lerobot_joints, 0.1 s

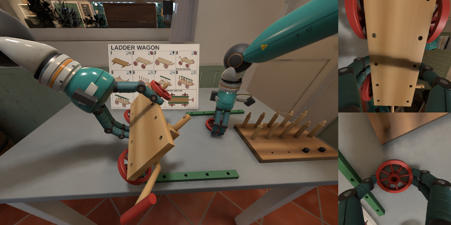R joints 88 45 -106 76 -83 54 67, 518 -206 757, 1 0 -100, -94 34 0, 72, tips 0 -46 146, 12 43 146, -12 42 146. L joints 56 60 -60 115 -97 42 -21, 419 52 878, 14 -69 -71, 15 -69 71, 98, tips 0 59 146, 12 -56 147, -12 -56 147. Torso joints 479. Base. Head -3 36. Camera 196 -4 1050, 81 -4 -58, -5 -100 0
{"right_j1.pos": 87.6, "right_j2.pos": 45.5, "right_j3.pos": -105.8, "right_j4.pos": 76.2, "right_j5.pos": -82.5, "right_j6.pos": 53.9, "right_j7.pos": 66.9, "right_grip.pos": 57, "right_thumb_x.pos": 0.0, "right_thumb_y.pos": -46.2, "right_thumb_z.pos": 145.8, "right_index_x.pos": 11.5, "right_index_y.pos": 42.6, "right_index_z.pos": 146.4, "right_middle_x.pos": -11.5, "right_middle_y.pos": 42.5, "right_middle_z.pos": 146.5, "left_j1.pos": 55.6, "left_j2.pos": 59.5, "left_j3.pos": -59.9, "left_j4.pos": 114.7, "left_j5.pos": -96.6, "left_j6.pos": 41.9, "left_j7.pos": -20.6, "left_grip.pos": 78, "left_thumb_x.pos": 0.0, "left_thumb_y.pos": 59.4, "left_thumb_z.pos": 146.0, "left_index_x.pos": 11.5, "left_index_y.pos": -55.6, "left_index_z.pos": 146.7, "left_middle_x.pos": -11.5, "left_middle_y.pos": -55.7, "left_middle_z.pos": 146.7, "t1.pos": 479.3, "forward.pos": 0.0, "left.pos": 0.0, "turn_left.pos": 0.0, "pan.pos": -2.9, "tilt.pos": 35.5}

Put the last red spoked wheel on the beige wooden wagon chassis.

{"right_j1.pos": 88.9, "right_j2.pos": 48.0, "right_j3.pos": -104.8, "right_j4.pos": 78.9, "right_j5.pos": -81.4, "right_j6.pos": 54.5, "right_j7.pos": 67.9, "right_grip.pos": 45, "right_thumb_x.pos": 0.0, "right_thumb_y.pos": -18.2, "right_thumb_z.pos": 140.9, "right_index_x.pos": 11.5, "right_index_y.pos": 17.6, "right_index_z.pos": 142.4, "right_middle_x.pos": -11.5, "right_middle_y.pos": 18.0, "right_middle_z.pos": 142.5, "left_j1.pos": 55.6, "left_j2.pos": 59.7, "left_j3.pos": -59.8, "left_j4.pos": 114.9, "left_j5.pos": -96.6, "left_j6.pos": 41.9, "left_j7.pos": -20.5, "left_grip.pos": 66, "left_thumb_x.pos": 0.0, "left_thumb_y.pos": 33.7, "left_thumb_z.pos": 146.0, "left_index_x.pos": 11.5, "left_index_y.pos": -34.3, "left_index_z.pos": 146.8, "left_middle_x.pos": -11.5, "left_middle_y.pos": -34.3, "left_middle_z.pos": 146.8, "t1.pos": 479.5, "forward.pos": 0.0, "left.pos": 0.0, "turn_left.pos": 0.0, "pan.pos": -3.0, "tilt.pos": 35.5}
